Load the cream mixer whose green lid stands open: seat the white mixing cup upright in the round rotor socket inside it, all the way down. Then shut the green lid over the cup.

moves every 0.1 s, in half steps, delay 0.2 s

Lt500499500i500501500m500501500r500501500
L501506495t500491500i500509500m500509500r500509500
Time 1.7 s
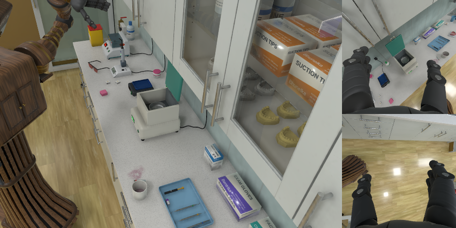C540 R365711415540590485534470411126t500425645i523574647m500574647r477574647e259673406 L427653615585551489470530409126t500576645i523426647m500426647r477426647e363687676

L507514484501502502500t500488500i500512500m500512500r500512500
L514526473503504505500t500489500i500511500m500511500r500511500
L519540463504506507500t500496501i500500501m500500501r500500501
L525552449505510509500t500489502i500505501m500505501r500505501
L532562441506512510500t500500499i500503499m500503499r500503499
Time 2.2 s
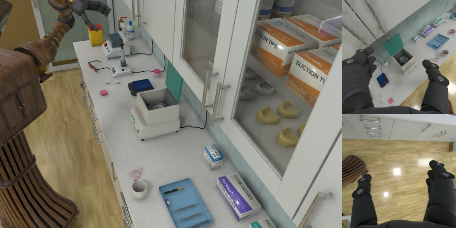C540 R365711415540590485534470411126t500425645i523574647m500574647r477574647e259673406 L429658610584554488468531410108t500564645i523438647m500438647r477438647e365688676

L535568439507514512500t500500499i500502499m500502499r500502499
L534570437506516510500t500501499e578536474
L530566442503516510500t500487501i500506501m500506501r500506501e601558462
L529558447503516510500t500499499i500501500m500501500r500501500e587558459
L529554455503514510500t500495500i500504500m500504500r500504500e563550464
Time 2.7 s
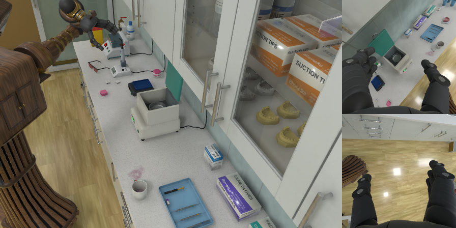C540 R365711415540590485534470411126t500425645i523574647m500574647r477574647e259673406 L437676594576562481453532418105t500562646i523440647m500440647r477440647e383693671

L527560448502516508500t500505498i500498499m500498499r500498499e555554464
L526568442503520510500t500504499
L529572440502522511500
L533576438499520510500
L530576437499520510500i500499500m500499500r500499500
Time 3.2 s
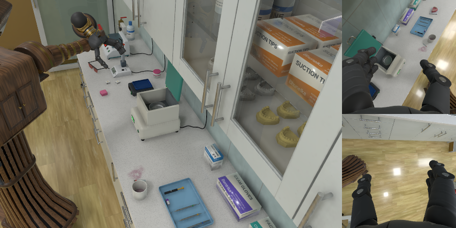C540 R365711415540590485534470411126t500425645i523574647m500574647r477574647e259673406 L445694578566569471437529428100t500560645i523442647m500442647r477442647e404711659

L527576437499520510500
L525576438499520510500
L526578439498518508500
L525578441498518508500
L523578442498518508500
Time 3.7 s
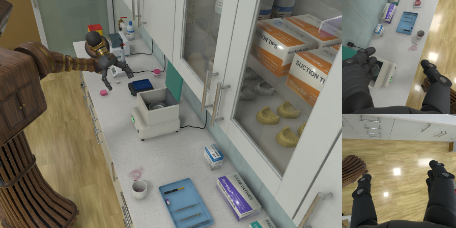C540 R365711415540590485534470411126t500425645i523574647m500574647r477574647e259673406 L454716561552575458422521441103t500561645i523441646m500441646r477441646e414738638

L525578441498518508500
L524580439498516508500
L522580440500516507500
L522580440500516507500
L524578439500516507500
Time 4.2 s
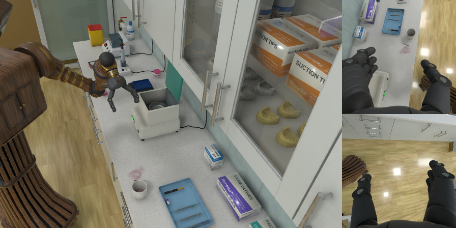C540 R365711415540590485534470411126t500425645i523574647m500574647r477574647e259673406 L460738544537578449411513455103t500561645i523441646m500441646r477441646e410762613

L524578439501516506500
L523578437501516506500
L523576437503514505500
L522574435502516503500
L522574433502516503500
